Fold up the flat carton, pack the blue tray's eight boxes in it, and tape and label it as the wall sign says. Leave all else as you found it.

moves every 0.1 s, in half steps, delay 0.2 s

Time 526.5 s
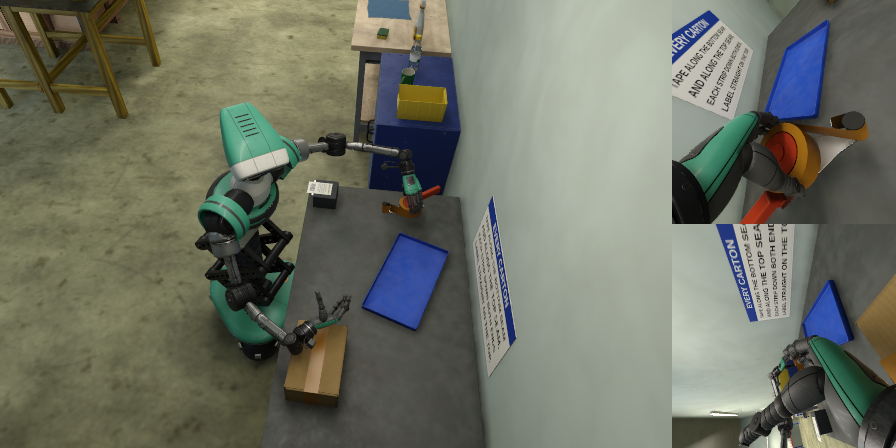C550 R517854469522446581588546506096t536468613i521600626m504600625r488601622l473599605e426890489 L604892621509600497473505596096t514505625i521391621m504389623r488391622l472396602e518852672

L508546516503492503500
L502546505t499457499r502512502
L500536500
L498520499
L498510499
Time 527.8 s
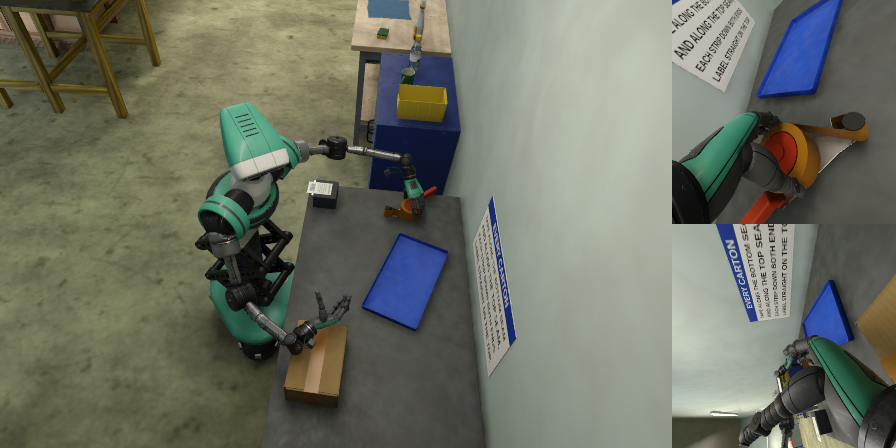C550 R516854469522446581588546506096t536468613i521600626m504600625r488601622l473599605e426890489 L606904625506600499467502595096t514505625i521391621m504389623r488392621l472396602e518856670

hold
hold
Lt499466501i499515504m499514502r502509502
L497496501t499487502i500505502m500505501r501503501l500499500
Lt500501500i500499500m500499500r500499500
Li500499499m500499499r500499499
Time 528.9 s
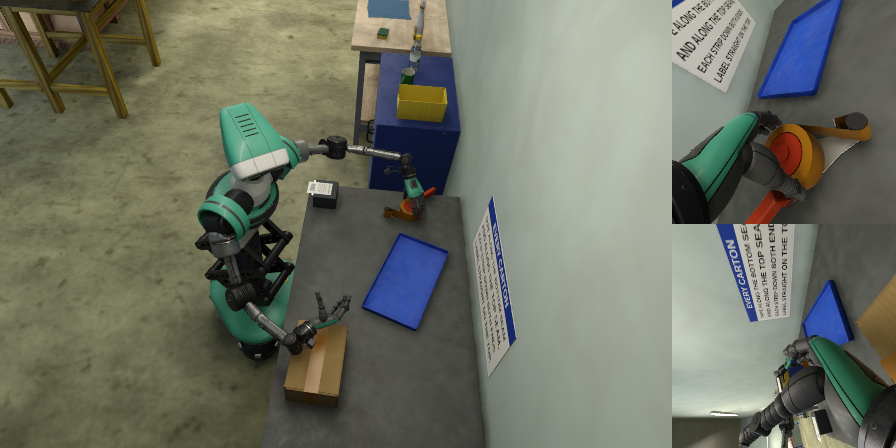C550 R516854469522446581588546506096t536468613i521600626m504600625r488601622l473599605e426890489 L606902625506600499467503595096t515508624i521387619m504385621r487388619l472393600e518855670

Li500492494m500495496
Lt501509494i500498499m500500501l500496496
Lt500503497i500502502l499495496
Li500503503
Li500504503m500501500
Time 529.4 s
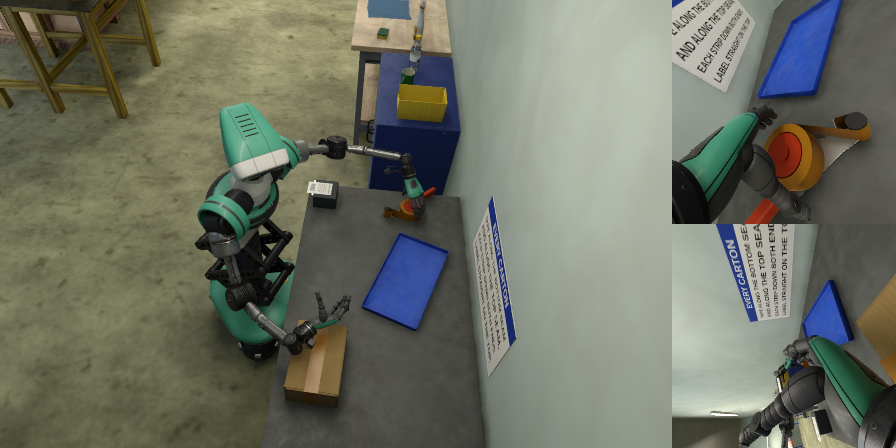C550 R516854469522446581588546507096t536468613i521600626m504600625r488601622l473599605e426890489 L606903625506600500467502595096t515527614i521376612m504378616r487378612l472385594e518855670

L498500499
L497500501
hold
L499486502501498498500
L498468499
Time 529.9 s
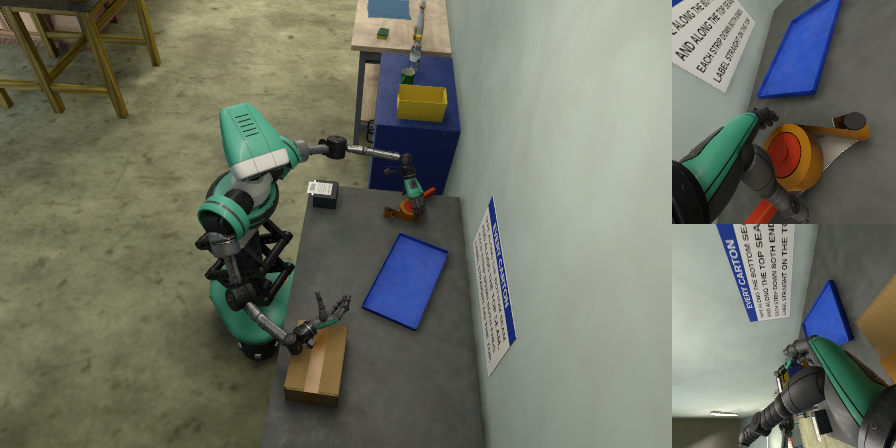C550 R516854469522446581588546506096t536468613i521600626m504600625r488601622l473599605e426890489 L605903625506600500467502595096t513526614i521379614m504379616r487378612l472383592e518856670

L498442499
L498424499
L500428500
L499446502
L500472500
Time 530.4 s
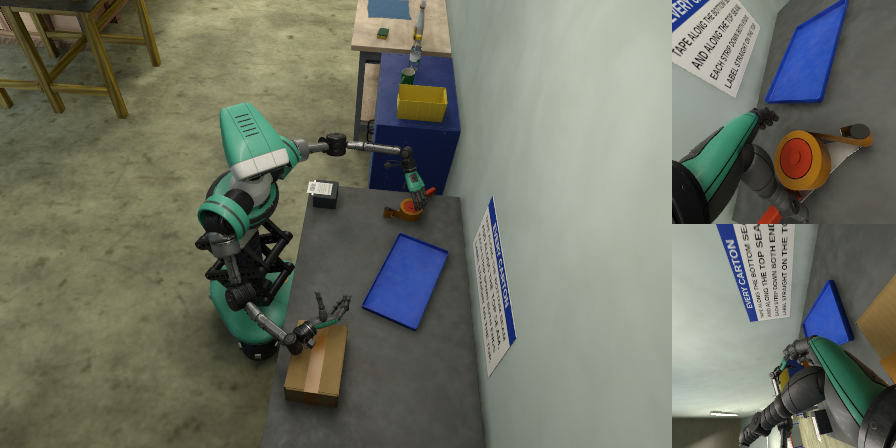C550 R516854469522446581588546507096t536468613i521600626m504600625r488601622l473599605e426890489 L605889625507600500467502594096t513526614i521379614m504379616r487378612l472383592e518851672

hold
hold
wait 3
L500502500
L500504500
hold
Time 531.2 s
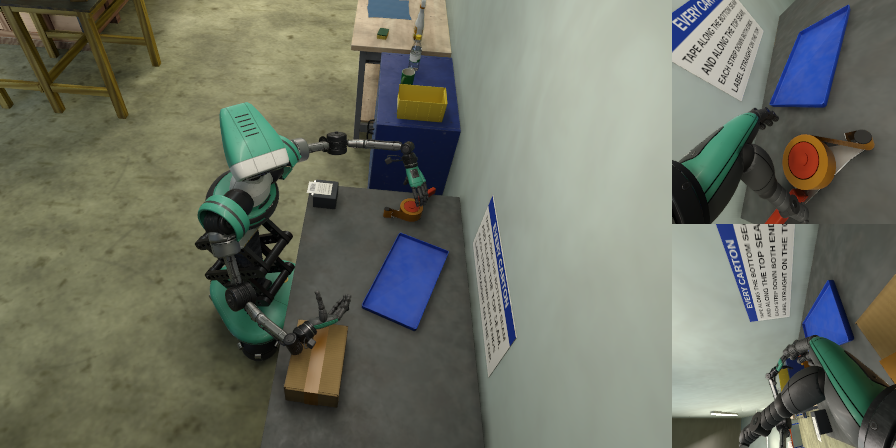C550 R516854469522446581588546506096t536468613i521600626m504600625r488601622l473599605e426890489 L605886625507600500467502594096t513526614i521379614m504379616r487378612l472383592e519851671

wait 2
R500496500 L499496502
R499486502e501488503 L497486501e499492497
R497472501e503472503 L497472501e498484490
R496458500e502454505 L498458499e497472486
R497452501e502446505 L497452501e497466481
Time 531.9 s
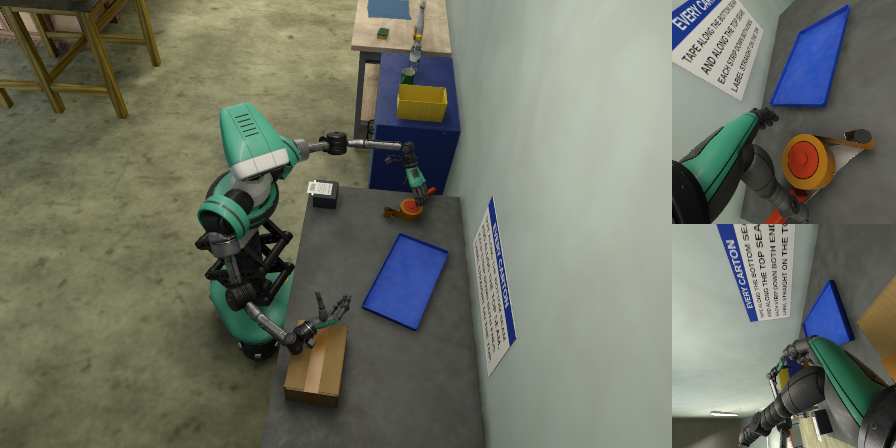C550 R517852469522446581588546507096t536468613i521600626m504600625r488601622l473599605e427888489 L605885625507600500467502594096t513526614i521379614m504379616r487378612l472383592e518849671

R499442502498500499500e503442503 L498442499e497460481
R499448502e503444503 L498448499500500500500e497460481
R500456500500500500500e502446505 L500456500e496460483
R500460500e502446505 L500460500e496458483
R500456500e500444504 L500458500e495454485
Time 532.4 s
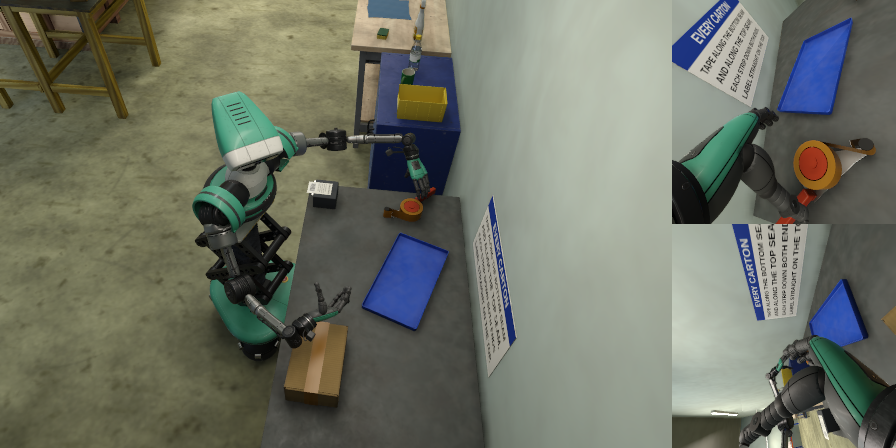C550 R516839469522447582589546506096t536468613i521600626m504600625r488601622l473599605e427874490 L605871625507600500467503594096t513526614i521379614m504379616r487378612l472383592e518839666

R500456500e500444504 L498456499e496454483
R500456500e502444505 L500456500e497454486
R500458500e503446503 L498458499e498454484
R500458500e501446503 L500458500e497452486
R500456500e501446503 L500458500e498452484
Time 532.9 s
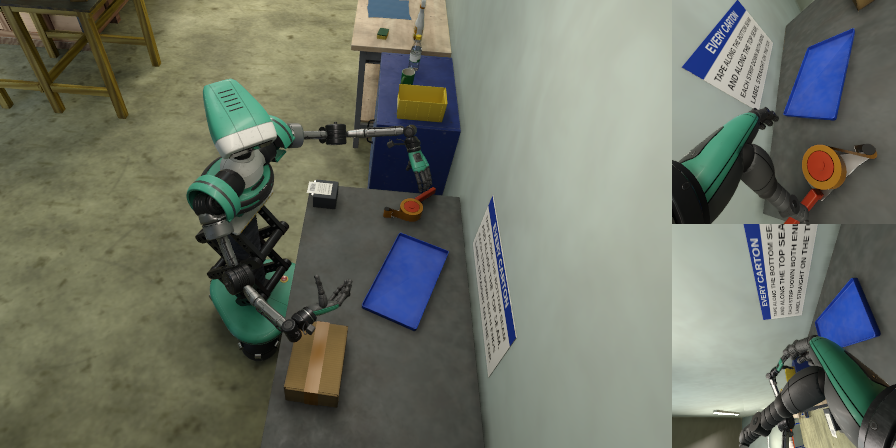C550 R516828469522446581589546506096t536468613i521600626m504600625r488601622l473599605e428860491 L605860625507600500467503594096t513526614i521379614m504379616r487378612l472383592e517828662

R500456500e503446503 L500456500500500500500e498450484
R500458500e505446504 L499456497e499452482
R501458498e505446504 L500458500e498450484
R501462498e503448503 L500464500e499452482
R500468500e502450505 L500470500e498456484
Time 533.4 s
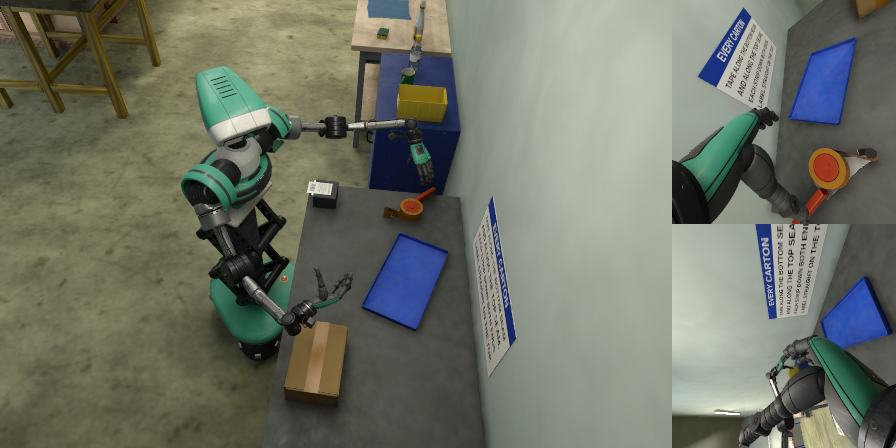C550 R516817469522446581589546507096t536468613i521600626m504600625r488601622l473599605e428846492 L605849625507600499467503594096t513526614i521379614m504379616r487378612l472383592e516815658

R500482500e502462505 L499482497e498468484
Re503482503 L498492499502500501500e500486489
R502502501501500503500 L498502499
hold
R500496500500500500500
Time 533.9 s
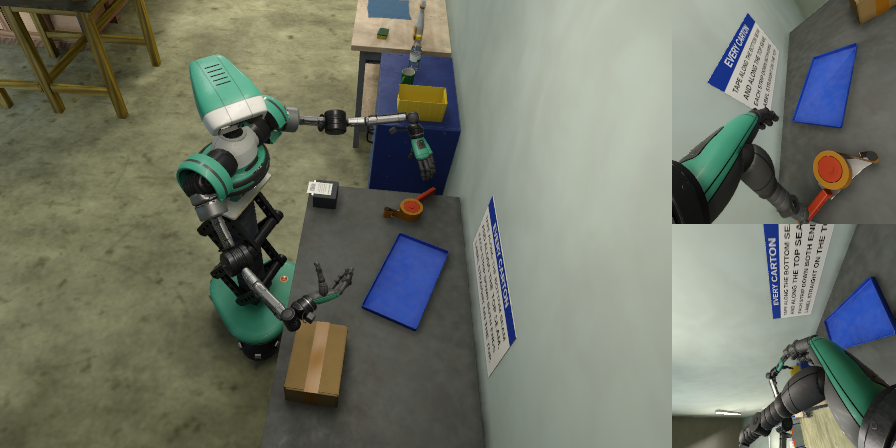C550 R516812469522446581588546507096t536468613i521600626m504600625r488601622l473599605e429838493 L605844625506600500467502594096t513526614i521379614m504379616r487378612l472383592e516809655

hold
R498496499
B497502502
B493506504
B489511507
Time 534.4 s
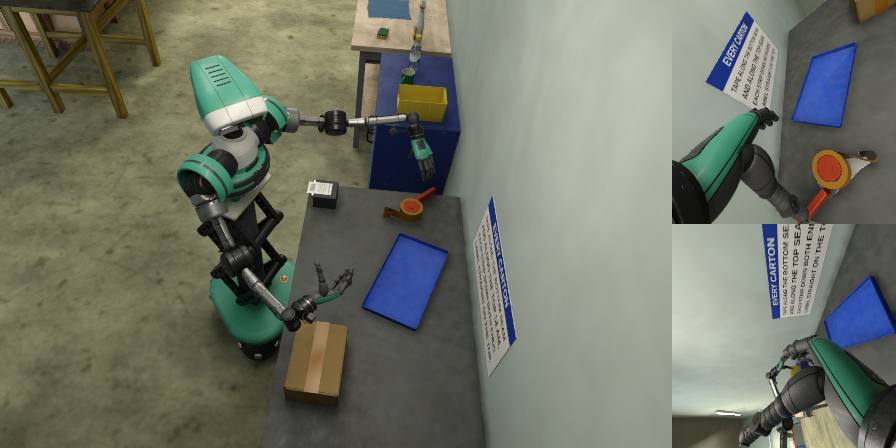C550 R516812469522446581588546507096t536468613i521600626m504600625r488601622l473599605e429838493 L605844625507600500467502594096t513526614i521379614m504379616r487378612l472383592e516809656

B485515509
B480519512
B475522514
B471526516
B468529518
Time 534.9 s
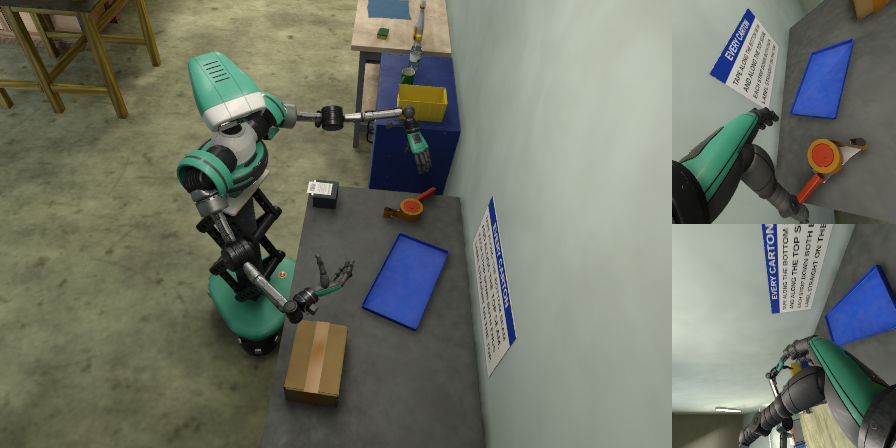C550 R517812481520446582588547509096t536468613i521600626m504600625r488601622l473599605e428838505 L601844640507600501464502593096t513526614i521379614m504379616r487378612l472383592e509809670

B465532520
B463533522
B460535523
B458537524
B457539525
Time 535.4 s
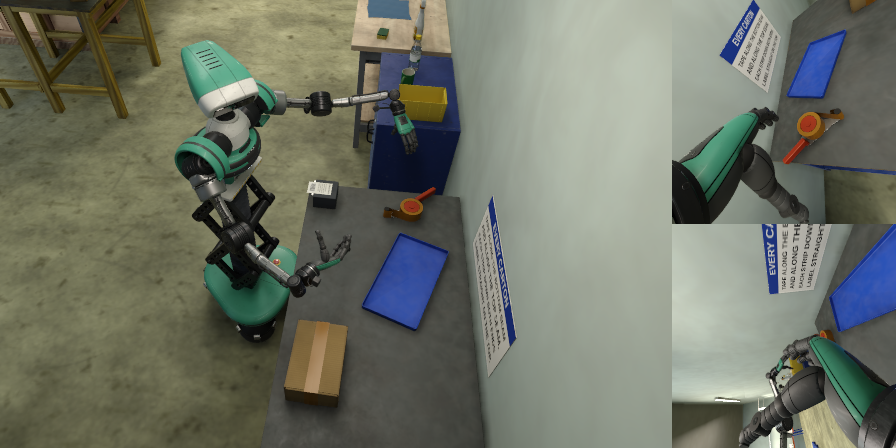C550 R515812510514446583587547515096t536468613i521600626m504600625r488601622l473599605e425838528 L588844674507600501457502590096t513526614i521379614m504379616r487378612l472383592e494809699

B457540526
B456540526
B456539525
B457538524
B459537524
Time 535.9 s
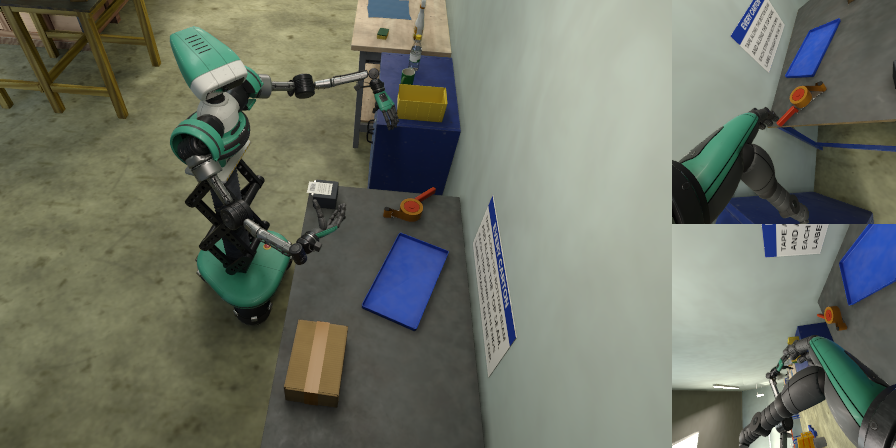C550 R511812546507446584585547523096t536468613i521600626m504600625r488601622l473599605e419838556 L568844716506600501449502586096t513526614i521379614m504379616r487378612l472383592e472809733

B460536523
B462534522
B465532520
B469529519
B472525516
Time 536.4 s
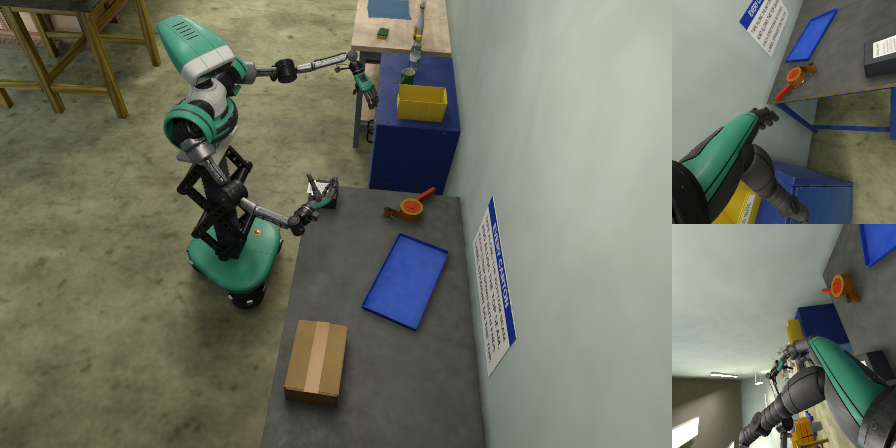C550 R503812579500446584583546530096t536468613i521600626m504600625r488601622l473599605e412838581 L547844753506600502443502582096t513526614i521379614m504379616r487378612l472383592e451809761

B476522514
B480518512
B484514510
B489510507
B494506503
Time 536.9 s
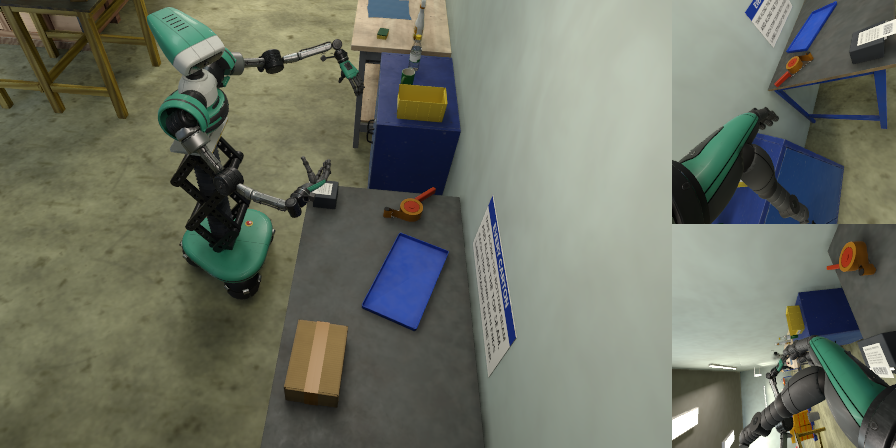C550 R497812600495446584582546534096t536468613i521600626m504600625r488601622l473599605e406838596 L531844776506600502438502579096t513526614i521379614m504379616r487378612l472383592e436809777

hold
hold
hold
hold
hold
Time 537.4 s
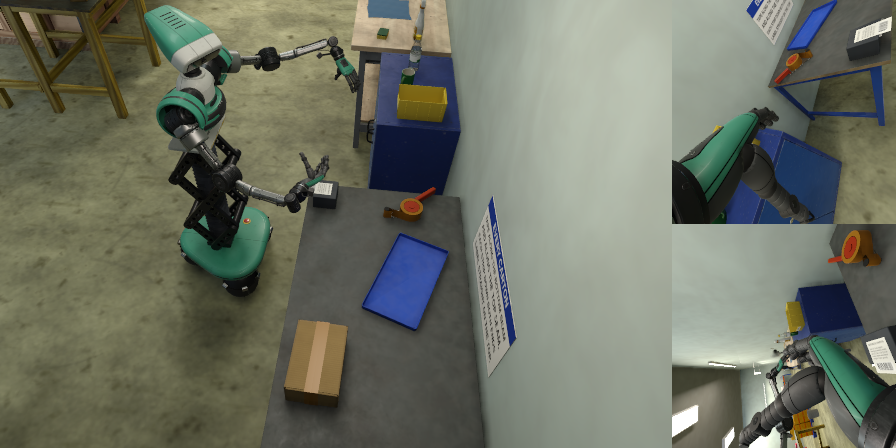C550 R496812603495446584581547535096t536468613i521600626m504600625r488601622l473599605e406838597 L529844779506600503438502578096t513526614i521379614m504379616r487378612l472383592e435809780

hold
hold
hold
hold
Rt498500501i499501500m500496500r500499500
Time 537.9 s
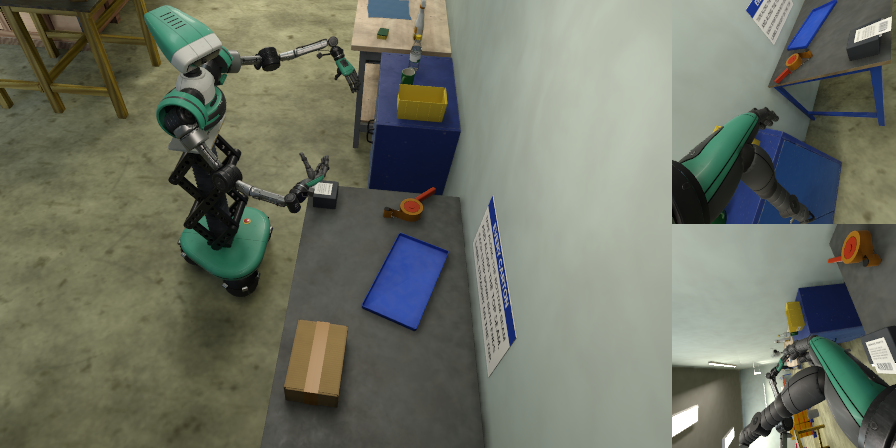C550 R496812603495446584581546535096t536468613i521600626m504600625r488601622l473599605e405838597 L529844780506600502438502578096t513526614i521379614m504379616r487378612l472383592e435809780

Rt493505504i497503499m500478496r500485499l500497501
Rt487511507i496504499m501453477r500458488l502472504
Rt488512506i495505498m502451459r501445464l506446487
Rt486513506m501467456r502456451l506445461
Rr501481459l503469452
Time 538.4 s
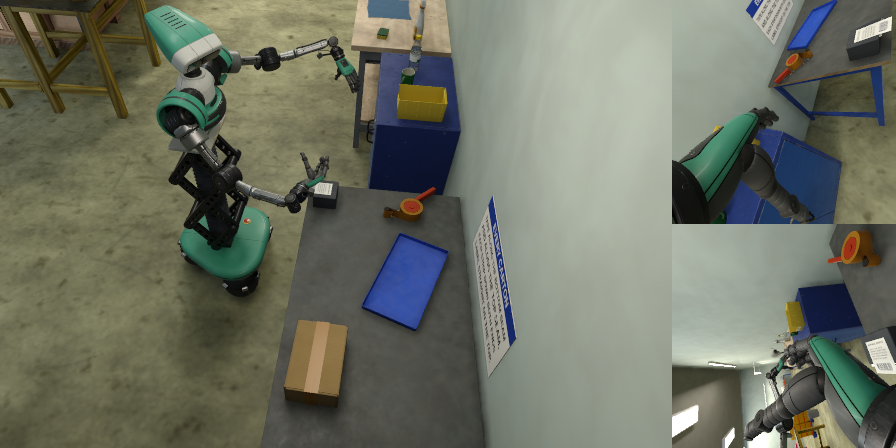C550 R496812603495446584581546535093t526477619i518604625m505565613r488572617l474582610e405838597 L529844780506600502438502578096t513526614i521379614m504379616r487378612l472383592e435809780

Rr501496478
Rm500500496l500501489
Rr501499497l501500498
Rr500500498l501500498
Rt500506502i500498501l501501497
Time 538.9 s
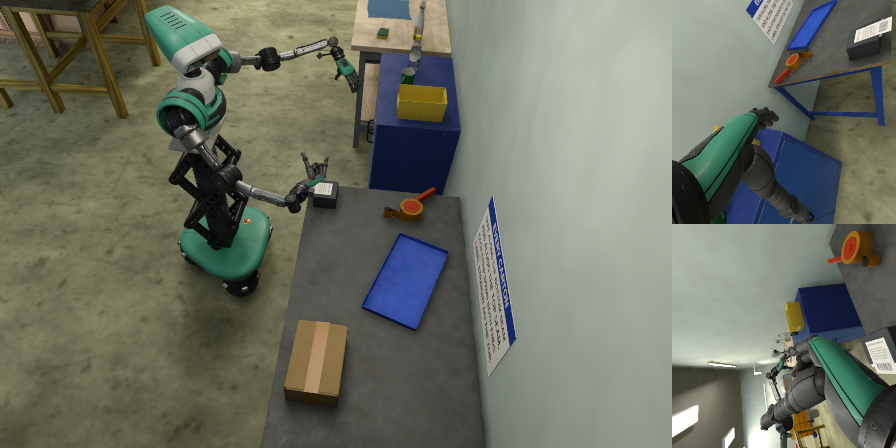C550 R496812603495446584581546535071t515488623i515603625m506544575r490540567l479538562e405838597 L529844780506600502438502578096t513526614i521379614m504379616r487378612l472383592e435809780

R496508505500502504500t500511502i500492501l500501498
R492520510499504508500t500514501i500488501
R485540520499510519500t500510500i500488500
R477554529498514525500t500508499i500490499 Lt502501500
R472568536498518532500t500510500i500490500
R471570538499518534500t500512500i500488500
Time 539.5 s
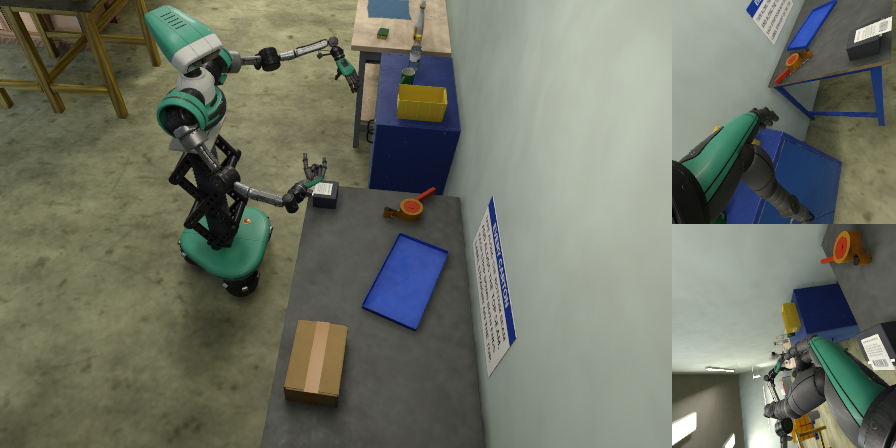C550 R495818606504447585578554531049t515503625i515590626m506544575r490540566l479539560e397846600 L529844779506600502438502578096t513526614i521379614m504379616r487378612l472383592e435809780

R470572540499518534500t500512500i500487500
R472572540499518534500t500510500i500488500
R473574539498518536500t500509500i500495500
R473572539498518536500t500509500i500495500
R473572539496518535500t500501499i500495499m500500499
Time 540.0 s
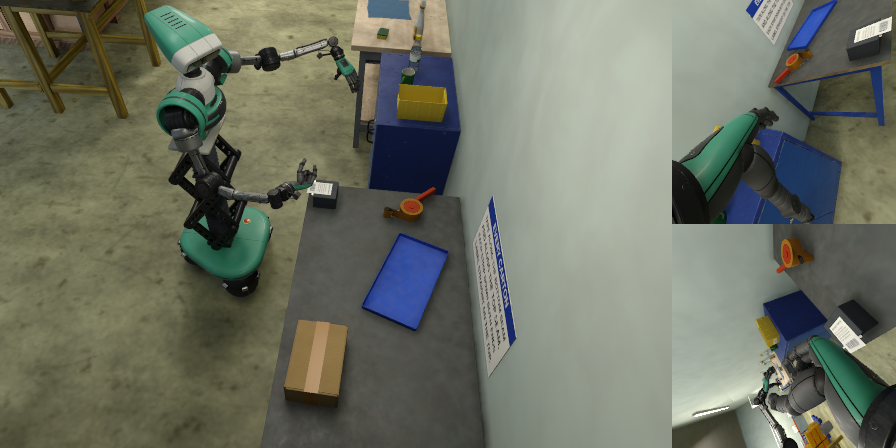C550 R489836615533454582563576518025t515518625i516572626m506544575r490540566l479539560e378858605 L529844780506600502438502578096t515527614i521379614m504379616r487378612l472383592e435809780

R472572540497518533500t501514496i502480495m500500497r500500498l500501498
R472572540499518534500t500502500i500498500m501500500r501500500l501500500
R474570541498518536500t501513497i501490497m500500499r500500499l501500499
R475570539496520535500t499495502i498509503m500500502r500500501l500500501
R475570539496520535500t500496501i499506501
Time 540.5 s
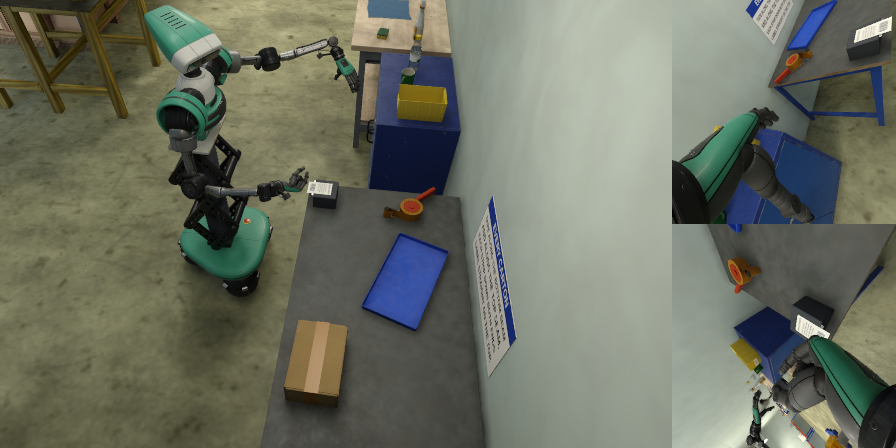C550 R482858626560472575535593507009t516529623i516562624m506544573r490540566l479539559e362862610 L529844779506600502438502578096t515527614i521379614m504379616r487378612l472383592e435809780

R474570541499518534500m500500501
R477568540499518534500
R482572534498516530500t500499500
R485580526498512525500e484498502
R491590516498506514500e490496492
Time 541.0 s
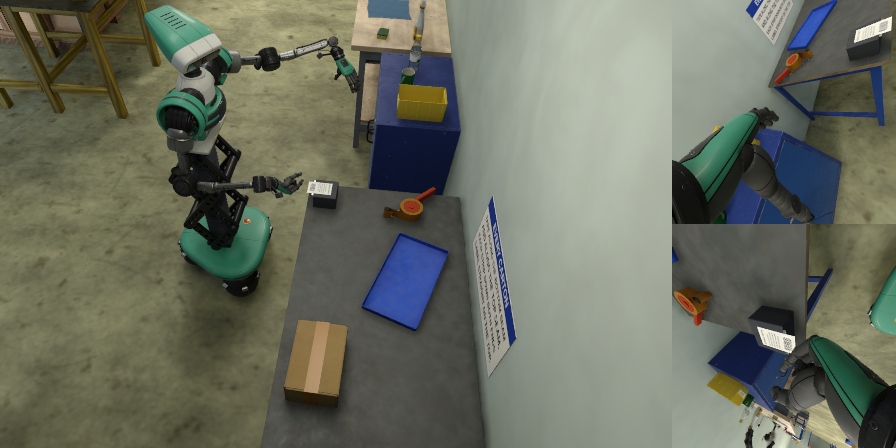C550 R477875635576492565509600501015t515526624i515568625m506544574r490540566l478539560e354863616 L529844779506600502438502578096t515527614i521379614m504379616r487378612l472383592e435809780

R495594507500502506500e497500497
R497578501e501502507
R500552500e504502506
R500524500
hold
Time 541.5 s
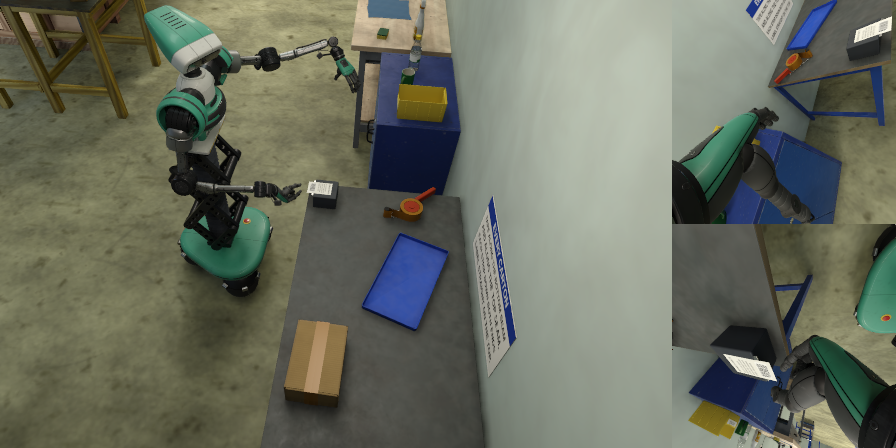C550 R475896637579499562501600500015t515526624i515568625m506544574r490540566l478539560e353863616 L529844779506600503438502578096t515527614i521379614m504379616r487378612l472383592e435809780

hold
hold
R507502505
R517504511
R528506520
R537506526e536502498
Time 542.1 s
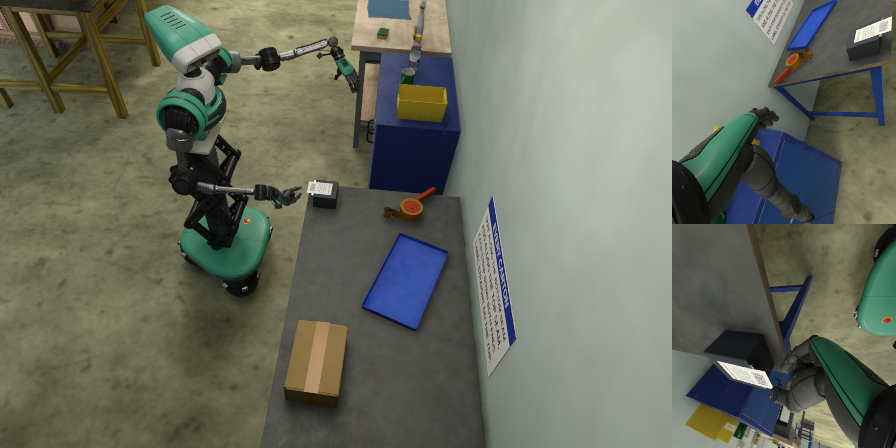C550 R477898638578500562500600500015t515526624i515568625m506544574r490540566l478539560e354863617 L529844779506600503438502578096t515527614i521379614m504379616r487378612l472383592e435809780

R534506527e534498486
R526504520e527498487
R516500513
R511498509
hold
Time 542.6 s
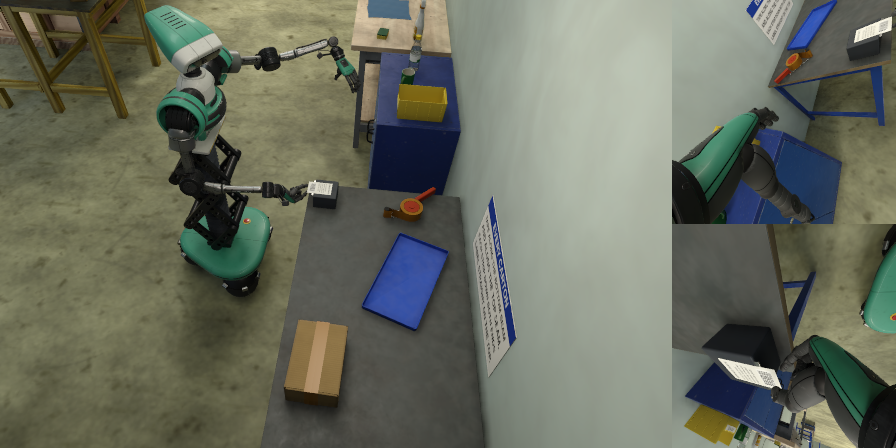C550 R484900644578499562501600500015t515526624i515568625m506544574r490540566l478539560e362863616 L529844779506600503438502578096t515527614i521379614m504379616r487378612l472383592e435809780

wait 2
Rt500502500i500499500
Rt500504500i500497500
R500500500t500504500
Rt500504500i500496500
Rt500504500i500496500
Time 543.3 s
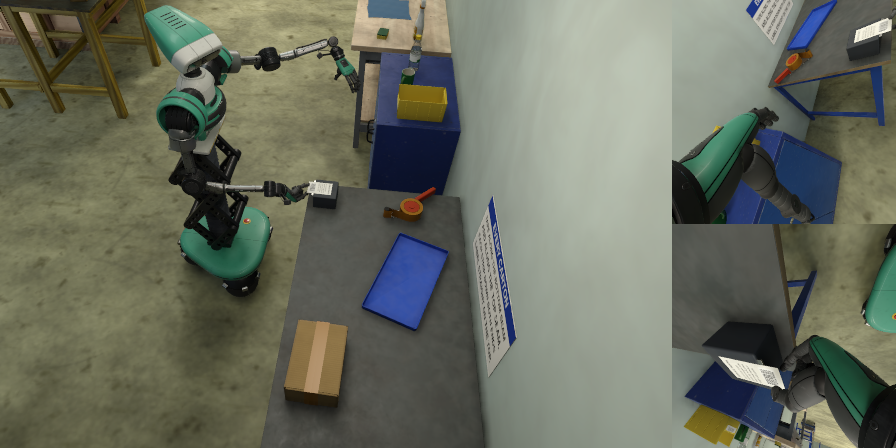C550 R485899645579500562500600500012t515528624i516566625m506544574r490540566l478539560e362863616 L529844779506600502438502578096t515527614i521379614m504379616r487378612l472383592e435809780

Ri500496500
Rt499503500i500496500
Rt499503500i500496500
Rt499503500i500496500
Rt500504500i500496500
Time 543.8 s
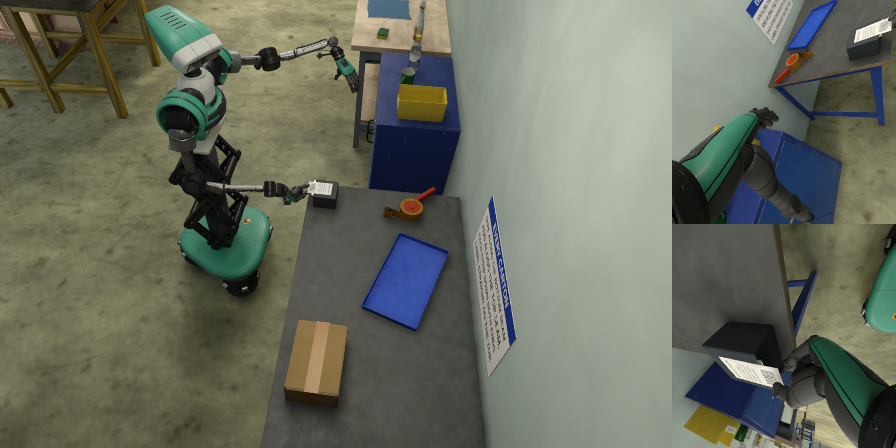C550 R485900645579500562500600500004t515533624i516561625m506544574r490540566l478539560e362863616 L529844780506600502438502578096t515527614i521379614m504379616r487378612l472383592e435809780

Rt500504500i500496500
Rt500504500i500496500
Rt500504500i500495500
Rt500504500i501495500
Rt500504500
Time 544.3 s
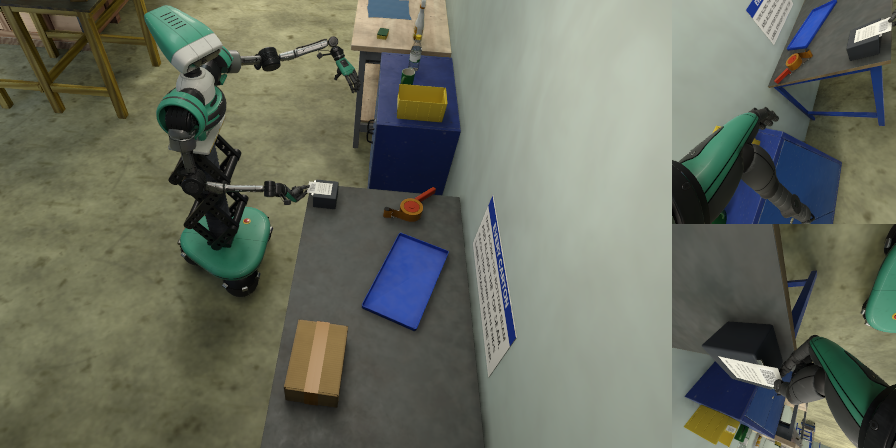C550 R485900645579500562500600500000t515539624i516555626m506544574r490540566l478539560e362863616 L529844780506600502438502578096t515527614i521379614m504379616r487378612l472383592e435809780

Rt501507498i502492497l501500499
Rt503523489i505476488m500500497r500500497l501500498
Rt505537478i508463475l501500497
Rt506539475i509461472m500500497r500500497
Rt506539476i509461473m500500497r500500497l501500497
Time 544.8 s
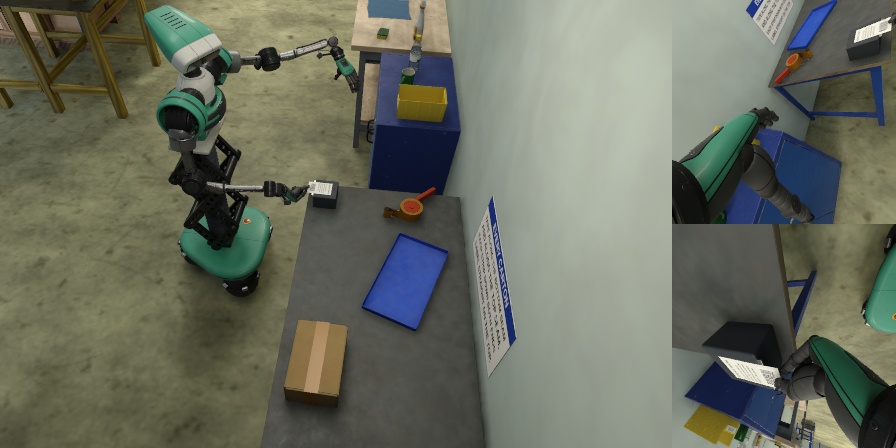C550 R485900645578500562500600500000t515541624i517551625m506544572r490540564l479539558e363863616 L529844780506600502438502578096t515527614i521379614m504379616r487378612l472383592e435809780

R498496499i509462473m500500497r500500497
R498490499m500500497l500500498
R496482498m500500497r500500497l500500498
R496476498m500500497l500500498
R498472499
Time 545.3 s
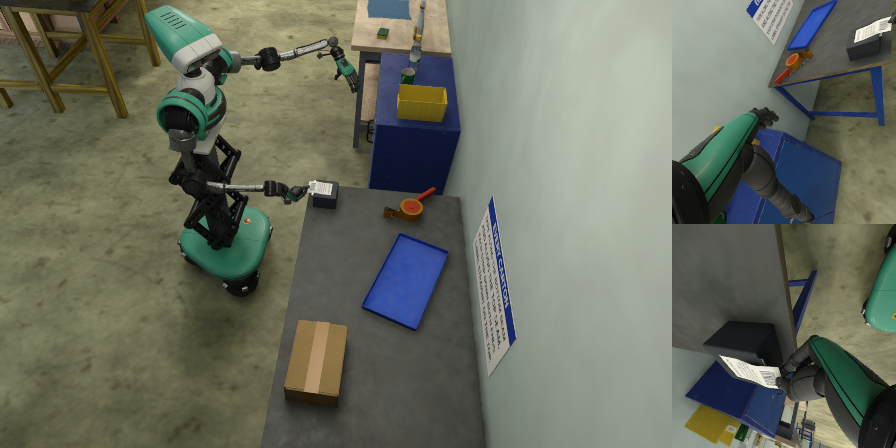C550 R485898645579500562500600500000t514543623i517551625m506544568r490540560l479539555e362863616 L529844779506600502438502578096t515527614i521379614m504379616r487378612l472383592e435809780

R500474500m500500497r500501498l500501498
R500480500
R501486498
Rt508537477m500501498r500501499l500501499
R500498500
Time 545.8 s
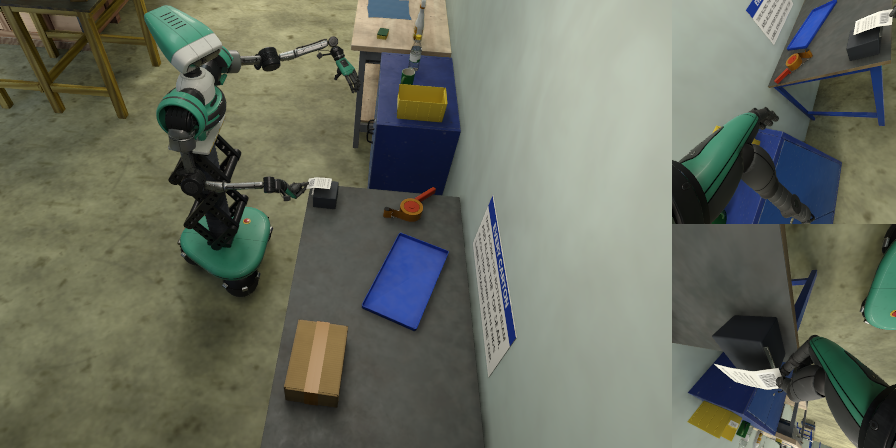C550 R485892644579500562500600500000t514543623i517551625m506544564r490541557l478540552e362863616 L529844780506600502438502578096t515527614i521379614m504379616r487378612l472383592e435809780

hold
Rr499501499l500501499
hold
hold
R499486497501500503500
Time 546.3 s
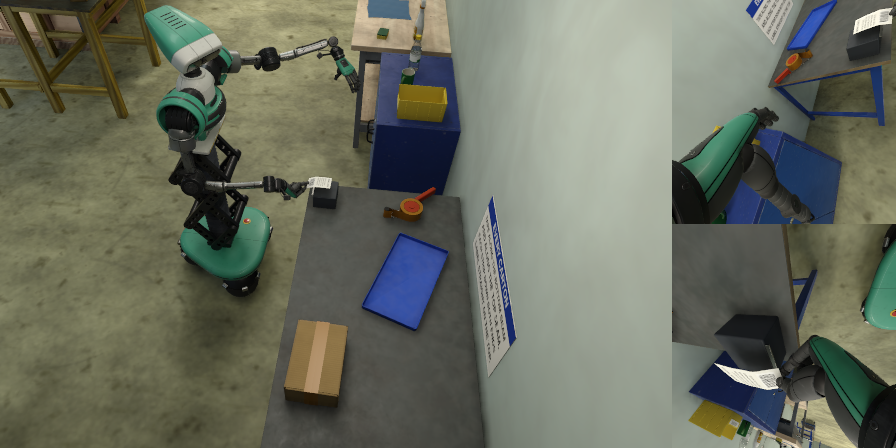C550 R485892644579500562500600500000t514543623i517551625m506545563r490542556l478542551e362863616 L529844780506600502438502578096t515527614i521379614m504379616r487378612l472383592e435809780

R496472494500500504500
R489448485501498509500
R482434475503498514500
R475430461506498522500
R467436449506496528500
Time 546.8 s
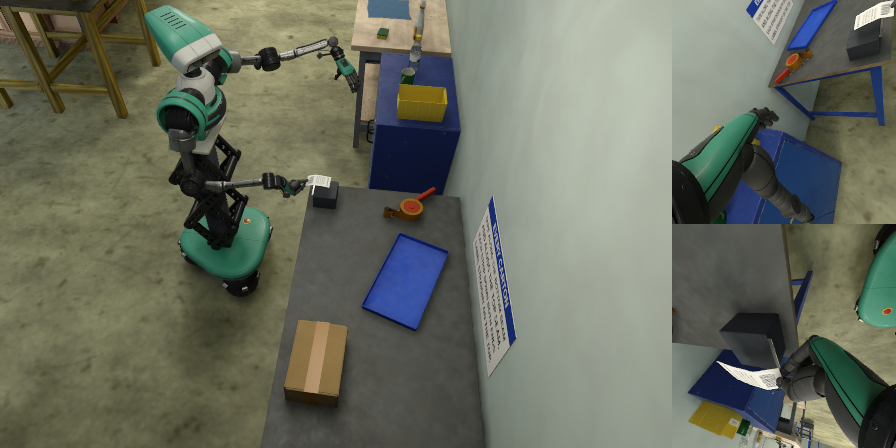C550 R482882641578505562492600501000t514543623i517551625m506545563r490542556l478542551e362862613 L529844780506600502438502578096t515527614i521379614m504379616r487378612l472383592e435809780

R462442441506494533500
R461446438508494534500
R459448437509496536500
R459448437509496536500
R463450439507494535500t509537477r500501500
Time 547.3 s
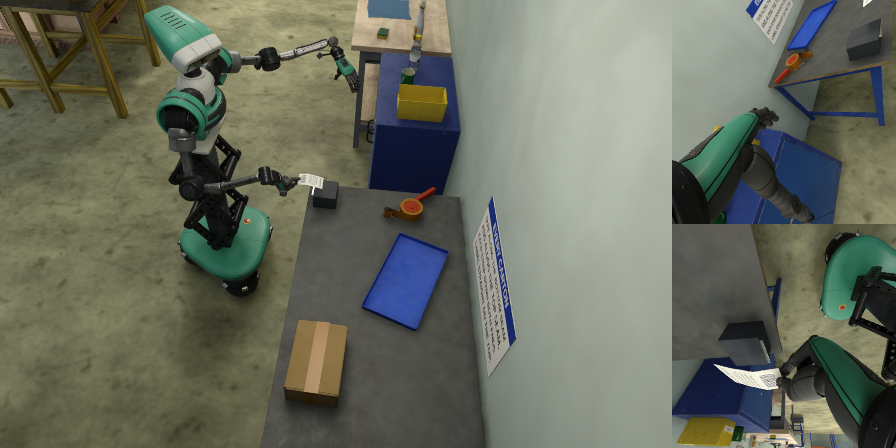C550 R473870627573522565467594506000t514543623i517551625m506545563r490542556l478542551e366858601 L529844779506600502438502578096t515527614i521379614m504379616r487378612l472383592e435809780

R467456445508494532500e526470452
R474468459505496524500e518472458
R483480473504498517500e509478467
R492490488e505486483
hold
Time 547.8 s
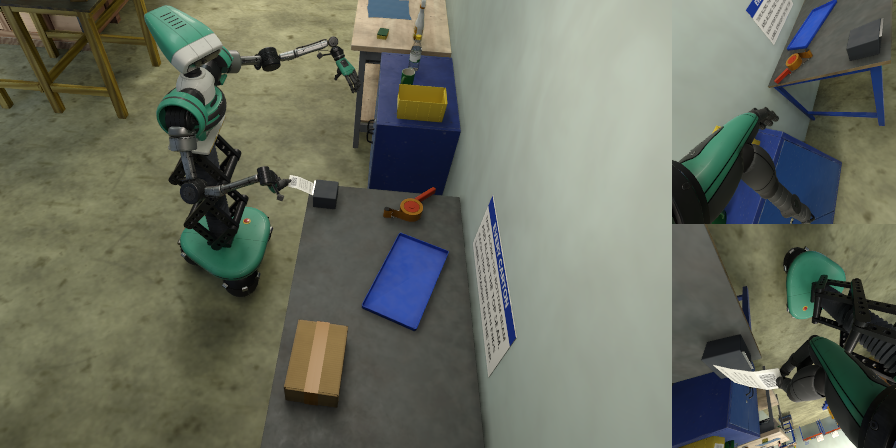C550 R465860615564535569445583509000t514543623i517551625m506545563r490543556l478542551e371851591 L529844779506600502438502578096t515527614i521379614m504379616r487378612l472383592e435809780

R500498500
hold
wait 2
R500500500
R500502500
hold
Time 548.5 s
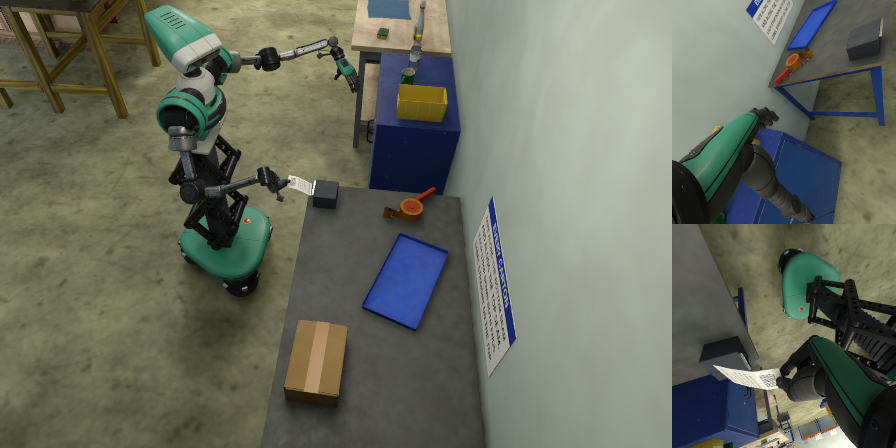C550 R465860615563535569444583509000t514543623i517551625m506545563r490543556l478542551e371851590 L529844779506600503438502578096t515527614i521379614m504379616r487378612l472383592e435809779

R500500500
Rt510537477
hold
B500499500
B502495500
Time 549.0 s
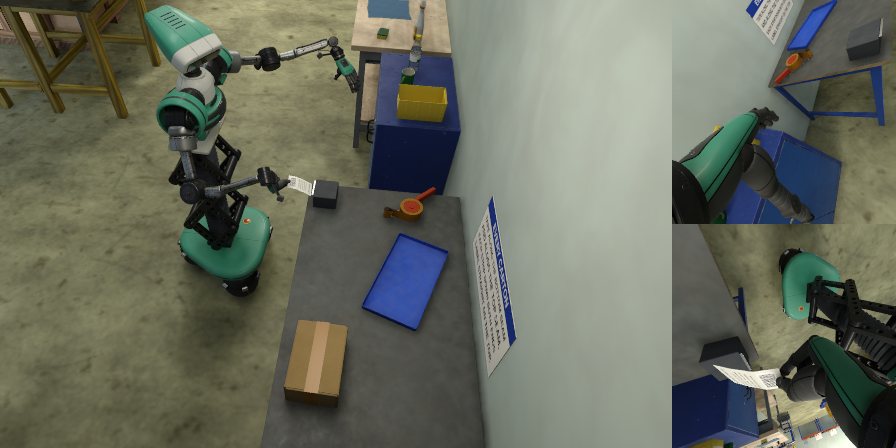C550 R465860615563535569444583509000t514543623i517551625m506545563r490543556l478542551e371851590 L529844779506600502438502578096t515527614i521379614m504379616r487378612l472383592e435809779

B504488499
B507481498
B509475497
B512469497
B514463497
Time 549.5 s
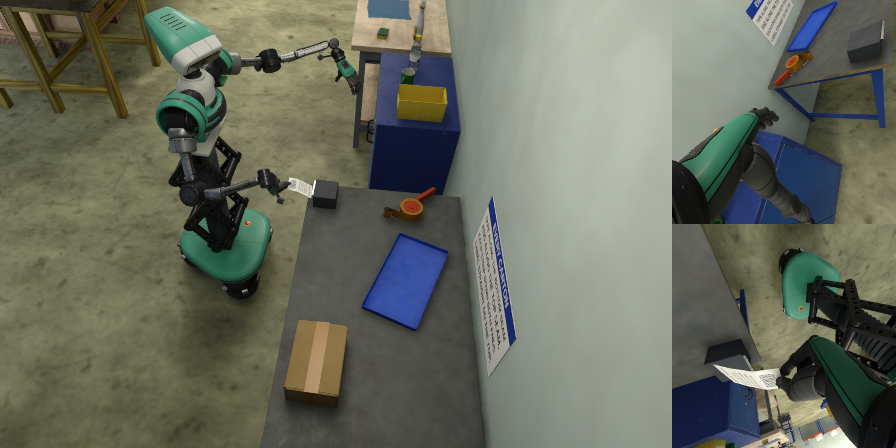C550 R467860606564535569445583509000t514543623i517551625m506545563r490543556l478542551e372851583 L531844770506600502438502579096t515527614i521379614m504379616r487378612l472383592e437809772

B515458496
B517453496
B519448495
B521444495
B522440494
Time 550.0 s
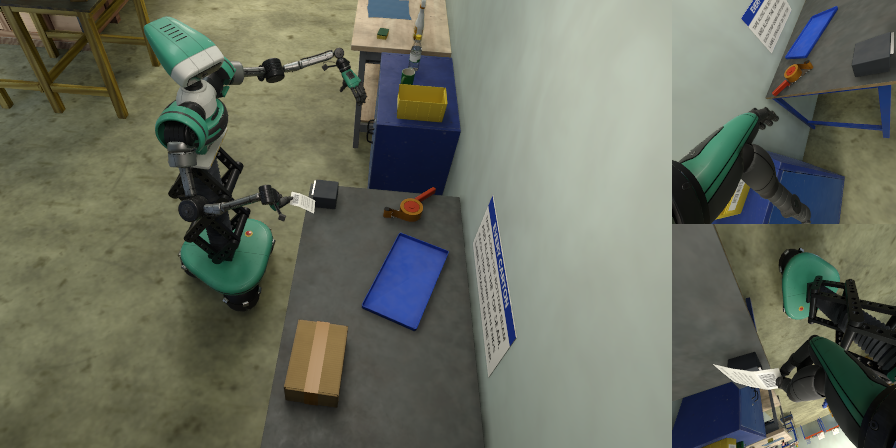C550 R471860584565535568445583510000t514543623i517551625m506545563r490543556l478542551e376851560 L537844747506600502439502579096t515527614i521379614m504379616r487378612l472383592e443809748

B523436494
R501500498 B524433494
B525431494
B526429493
B526427493
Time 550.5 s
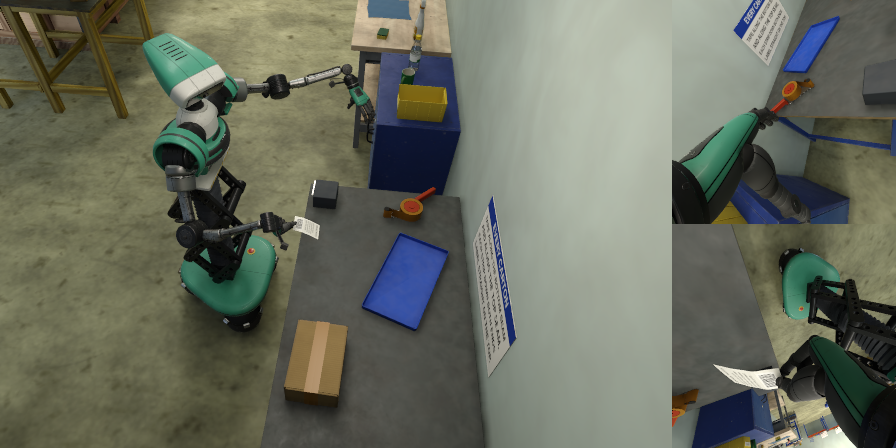C550 R477860543566535566445583512000t514543623i517551625m506545563r490543556l478542551e381851526 L547844705506600502441502581096t515527614i521379614m504379616r487378612l472383592e452809713

B527426493
B527426494
Rt511537477 B527427493
B526428493
B525430493
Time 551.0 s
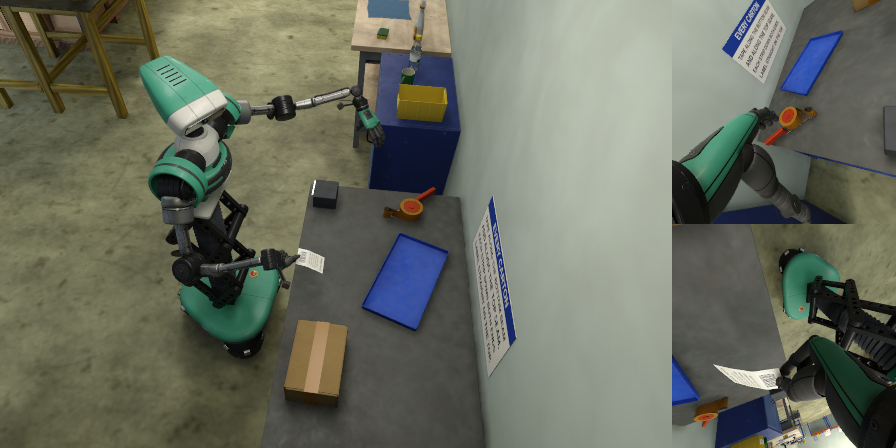C550 R482860501568535565445583513000t514543623i517551625m506545563r490543556l478542551e385851486 L556844661506600502443502582096t515527614i521379614m504379616r487378612l472383592e461809671

B525432494
B524434494
B523437494
B521441495
B520446495
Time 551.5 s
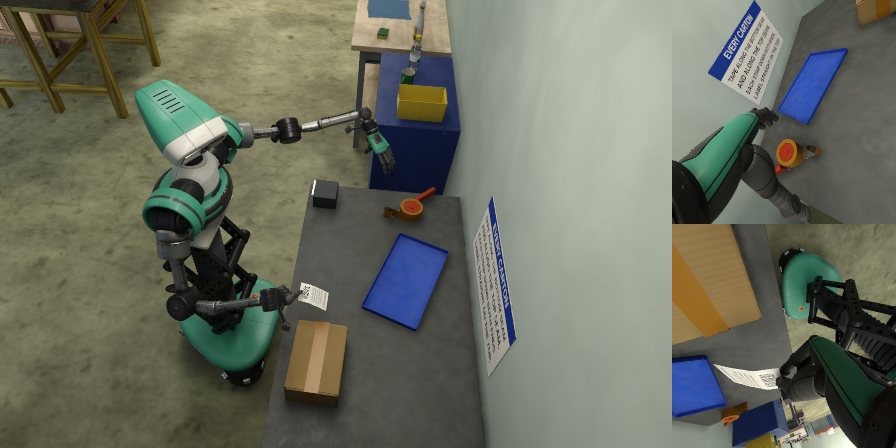C550 R485860463569535563445583514000t515543623i517551625m506545563r490543556l478542551e389851450 L563844621506600502445502583096t515527614i521379614m504379616r487378612l472383592e468809633

B518450495
B516455495
B515460497
B513466497
B510472497
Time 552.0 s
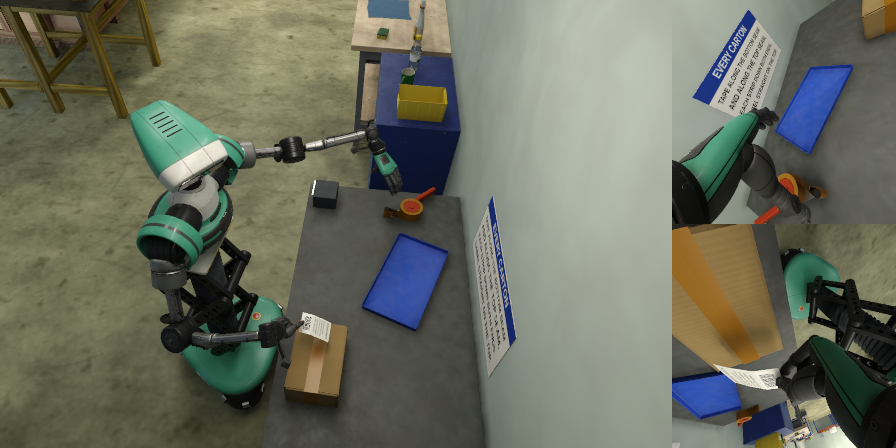C550 R487860439570535562446583515000t515543623i517551625m506545563r490543556l478542551e390851424 L567844596506600502446502584096t515527614i521379614m504379616r487378612l472383592e473809606

B508478498
B506485499
B503491499
hold
hold
